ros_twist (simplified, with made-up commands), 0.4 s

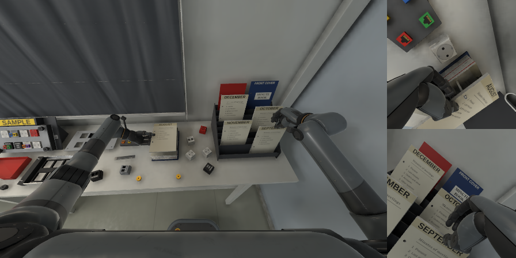R 557 -411 246, 27 1 -96, 96 4 27, 15, tips 17 31 123, 25 62 125, 6 63 124, -14 63 121. L 595 243 92, 8 -100 5, -2 5 100, 0, tips 16 -38 123, 24 -53 125, 6 -54 124, -13 -54 121. Base. Head 0 50. Camera 127 0 722, 64 0 -77, 0 -100 0

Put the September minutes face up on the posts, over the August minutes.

right_twist: {linear: {x: -0.003, y: 0.000, z: -0.020}, angular: {x: 0.00, y: -0.02, z: 0.00}}
right_gripper: {position: 0.016}
right_thumb: {thumb_x: 0.000, thumb_y: 0.000, thumb_z: 0.000}
right_index: {index_x: 0.000, index_y: 0.000, index_z: 0.000}
right_middle: {middle_x: 0.000, middle_y: 0.000, middle_z: 0.000}
right_ring: {ring_x: 0.000, ring_y: 0.000, ring_z: 0.000}
left_twist: {linear: {x: 0.001, y: 0.000, z: 0.001}, angular: {x: 0.08, y: 0.00, z: 0.00}}
left_gripper: {position: 0.000}
left_thumb: {thumb_x: 0.001, thumb_y: 0.010, thumb_z: 0.008}
left_index: {index_x: 0.001, index_y: -0.005, index_z: 0.002}
left_middle: {middle_x: 0.000, middle_y: -0.003, middle_z: 0.004}
left_ring: {ring_x: 0.000, ring_y: 0.000, ring_z: 0.000}
cmd_vel: {linear: {x: 0.000, y: 0.000}, angular: {z: 0.000}}
head: {pan: 0.00, tilt: 0.00}
